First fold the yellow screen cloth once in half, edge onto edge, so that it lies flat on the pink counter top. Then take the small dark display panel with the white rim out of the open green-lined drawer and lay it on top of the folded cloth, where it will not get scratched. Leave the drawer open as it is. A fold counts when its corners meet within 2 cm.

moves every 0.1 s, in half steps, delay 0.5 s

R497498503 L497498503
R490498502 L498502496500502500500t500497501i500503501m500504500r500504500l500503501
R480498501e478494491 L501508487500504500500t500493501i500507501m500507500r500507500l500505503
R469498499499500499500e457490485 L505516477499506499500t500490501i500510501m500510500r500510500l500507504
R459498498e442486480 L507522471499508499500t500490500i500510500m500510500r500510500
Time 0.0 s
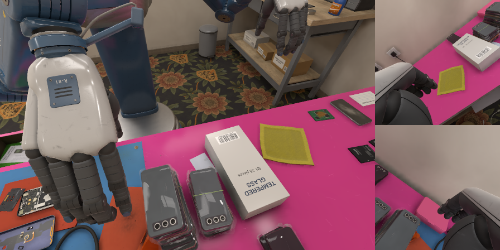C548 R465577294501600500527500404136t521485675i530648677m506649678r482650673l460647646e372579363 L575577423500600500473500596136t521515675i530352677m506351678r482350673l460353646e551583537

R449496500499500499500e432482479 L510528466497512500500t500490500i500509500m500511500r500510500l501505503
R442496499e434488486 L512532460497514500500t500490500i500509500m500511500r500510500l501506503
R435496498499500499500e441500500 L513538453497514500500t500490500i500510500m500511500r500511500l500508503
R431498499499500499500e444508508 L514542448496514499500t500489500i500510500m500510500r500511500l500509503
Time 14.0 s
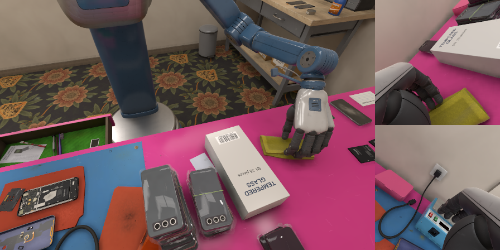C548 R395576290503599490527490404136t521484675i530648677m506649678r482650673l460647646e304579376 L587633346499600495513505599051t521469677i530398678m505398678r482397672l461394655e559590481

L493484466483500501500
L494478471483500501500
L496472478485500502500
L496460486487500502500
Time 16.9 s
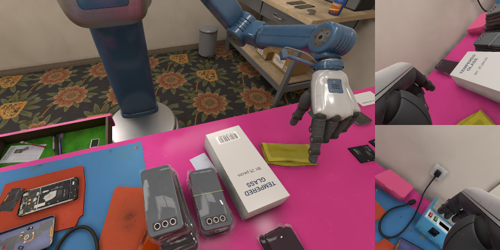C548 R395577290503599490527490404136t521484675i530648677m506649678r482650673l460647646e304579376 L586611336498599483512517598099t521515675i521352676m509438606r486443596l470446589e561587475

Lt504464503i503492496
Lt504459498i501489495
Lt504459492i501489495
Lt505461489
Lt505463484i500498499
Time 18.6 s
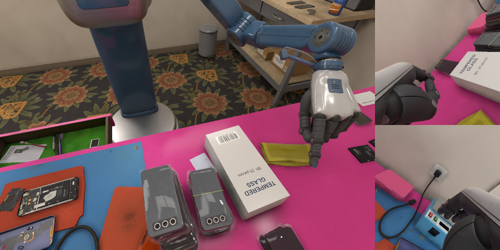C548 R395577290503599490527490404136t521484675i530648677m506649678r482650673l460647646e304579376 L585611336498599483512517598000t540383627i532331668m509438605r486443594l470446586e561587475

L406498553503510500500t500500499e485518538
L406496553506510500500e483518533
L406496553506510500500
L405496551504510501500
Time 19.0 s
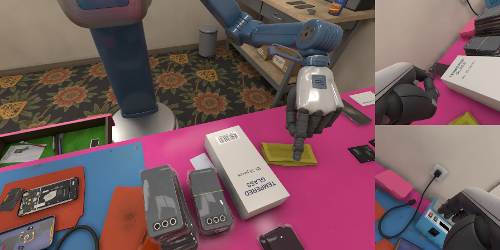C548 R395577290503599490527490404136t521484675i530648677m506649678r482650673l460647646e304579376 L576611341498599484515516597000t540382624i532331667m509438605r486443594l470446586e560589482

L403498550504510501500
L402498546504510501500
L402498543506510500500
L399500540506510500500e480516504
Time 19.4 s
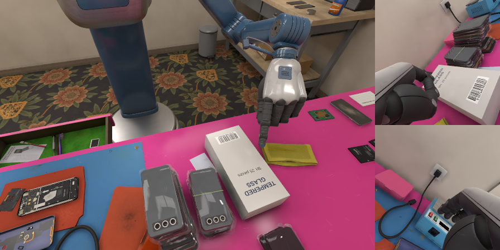C548 R395577290503599490527490404136t521484675i530648677m506649678r482650673l460647646e304579376 L556611352499599485522515596000t540382623i532331667m509438605r486443594l470446586e556593492

L398500537504512501500e477520498
L395500535504512501500
L397498531506512500500
L397500528506514500500
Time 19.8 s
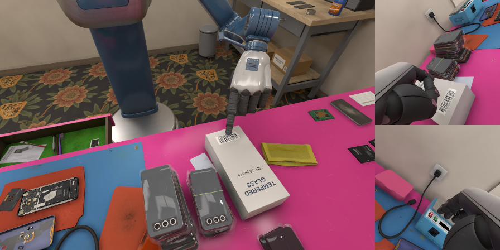C548 R395577290503599490527490404136t521484675i530648677m506649678r482650673l460647646e304579376 L539611362499599487528513595000t540382623i532331667m509438605r486443594l470446586e553595500

L396500525506516500500e476522467
L395502524506516500500e470526462
L393502519506516500500e467526456
L395500515504514498500e464528451
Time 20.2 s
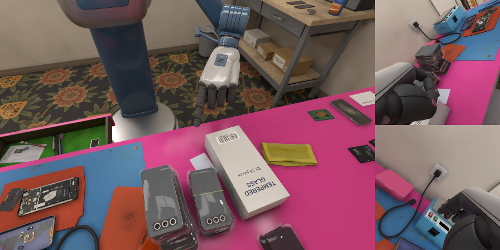C548 R395577290503599490527490404136t521484675i530648677m506649678r482650673l460647646e304579376 L514611371499599490536510593000t540382623i532331667m509438605r486443594l470446586e549598502

L394500512503514500500e459528447
L394502512504514501500e452530446
L394502512504514501500e448528444
L394502512503514500500e445526445
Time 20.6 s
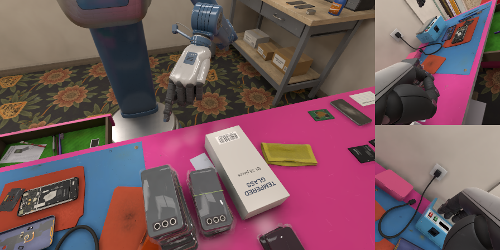C548 R395577290503599490527490404136t521484675i530648677m506649678r482650673l460647646e304579376 L492612376500600494545506589000t540382623i532331667m509438605r486443594l470446586e544603496

L394504512504516498500e443524443
L396508514506518500500e441520446
L397518512506518500500e441520455
L401526510503516500500e440518465
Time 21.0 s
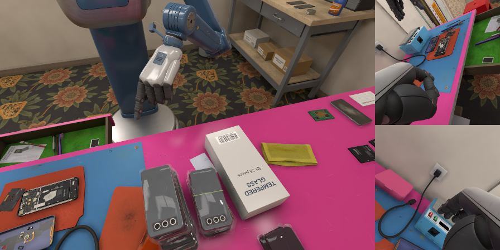C548 R394577290503599490527490404136t521484675i530648677m506649678r482650673l460647646e304579376 L469613379501600497554502584000t540382623i532331667m509438605r486443594l470446586e535609485

L409534512501512501500
L420538511501506501500
L437542510501504501500
L449542508
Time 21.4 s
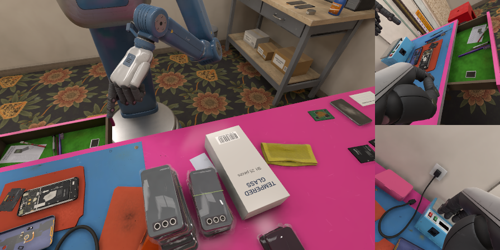C548 R394577290503599490527490404136t521484675i530648677m506649678r482650673l460647646e304579376 L446614381502600501564498577000t540382623i532331667m509438605r486443594l470446586e523614473

L462538506500502503500
L473530506
L487518505499502501500
hold
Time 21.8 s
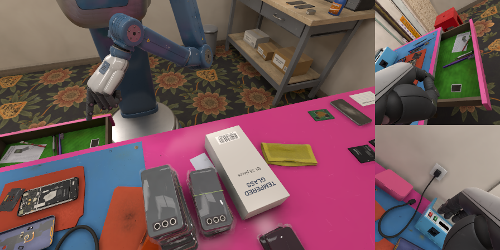C548 R394577290503599490527490404136t521484675i530648677m506649678r482650673l460647646e304579376 L426622383504600503570495571000t540382623i532331667m509438605r486443594l470446586e510618468

hold
hold
hold
L504500501
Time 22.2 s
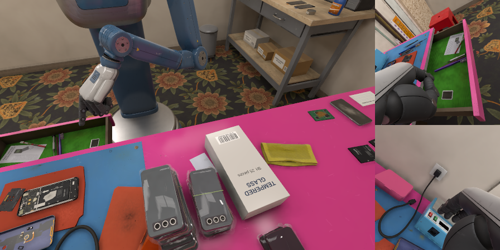C548 R394577290503599490527490404136t521484675i530648677m506649678r482650673l460647646e304579376 L417630384504600504572494570000t540382623i532331667m509438605r486443594l470446586e505620469

hold
L504500501
hold
hold
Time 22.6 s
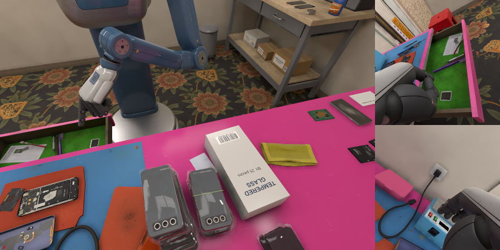C548 R394577290503599490527490404136t521484675i530648677m506649678r482650673l460647646e304579376 L417631384504600504572495569000t540382623i532331667m509438605r486443594l470446586e505620470

L501500501498502496500
L501502499501504490500
L501506496501506484500
L501510493500508479500
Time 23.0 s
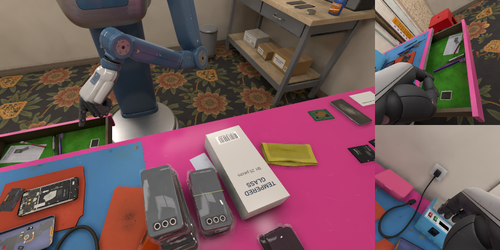C548 R394577290503599490527490404136t521484675i530648677m506649678r482650673l460647646e304579376 L417631384504600503572495569000t540382623i532331667m509438605r486443594l470446586e506620470

L501512493500510476500
L501514493502510474500
L501522493502510477500
L501528493501508482500e507486460
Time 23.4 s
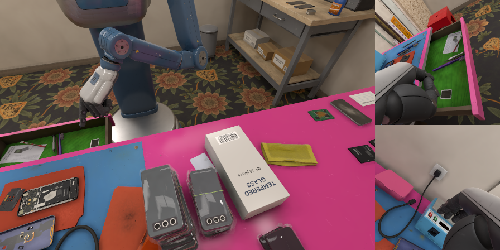C548 R394577290503599490527490404136t521484675i530648677m506649678r482650673l460647646e304579376 L418631384507600503573492568000t540382623i532331667m509438605r486443594l470446586e506619468

L503538497e528484469
L504542498e529490491
L503540500499500501500
L500530503
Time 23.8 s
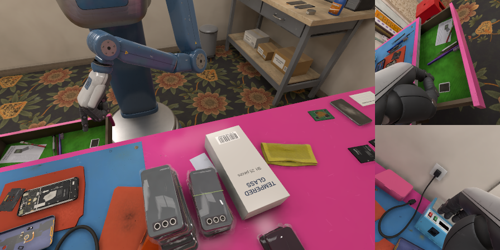C548 R394577290503599490527490404136t521484675i530648677m506649678r482650673l460647646e304579376 L419635382525597503575479563000t540382623i532331667m509438605r486443594l470446586e503618459

L502516504
hold
hold
hold
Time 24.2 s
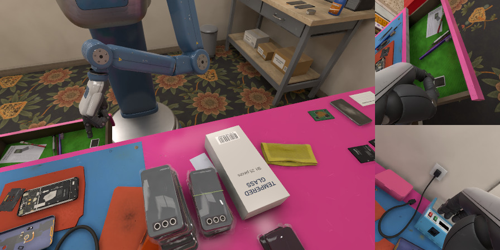C548 R394577290503599490527490404136t521484675i530648677m506649678r482650673l460647646e304579376 L419642380533594503575472560000t540382623i532331667m509438605r486443594l470446586e506615453

hold
L500502503
L500506503
L501508501
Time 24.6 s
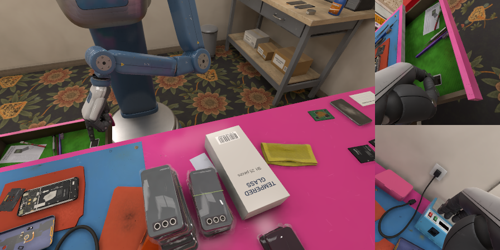C548 R394577290503599490527490404136t521484675i530648677m506649678r482650673l460647646e304579376 L419647381533594502575472560000t540382623i532331667m509438605r486443594l470446586e507616455

L501508501
L500508503
L500508503
L501508501
